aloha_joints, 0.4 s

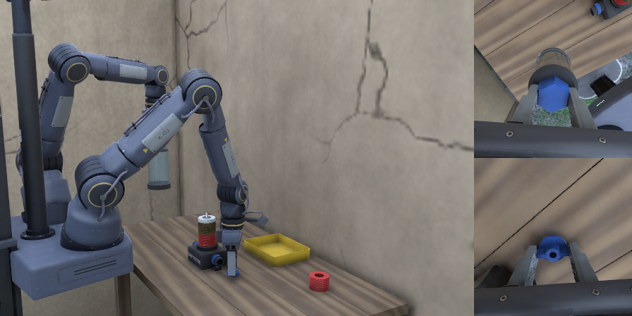R joints 18 39 -4 113 -39 26 -120, 396 -319 30, 0 1 -100, -72 -69 0, 41. L joints 100 -50 92 93 30 83 126, 412 81 341, 0 0 -100, -72 -70 0, 37. Torso joints 559. Base. Camera -491 -1358 589, 65 74 -18, 75 -66 -1
[1.741, -0.869, 1.613, 1.619, 0.528, 1.450, 2.192, 0.34, 0.317, 0.680, -0.066, 1.971, -0.676, 0.458, -2.095, 0.37, 0.559, 0.000, 0.000, 0.000]

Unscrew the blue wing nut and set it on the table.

[1.740, -0.868, 1.613, 1.618, 0.527, 1.452, 2.193, 0.25, 0.300, 0.713, -0.099, 1.967, -0.677, 0.418, -2.032, 0.69, 0.559, 0.000, 0.000, 0.000]
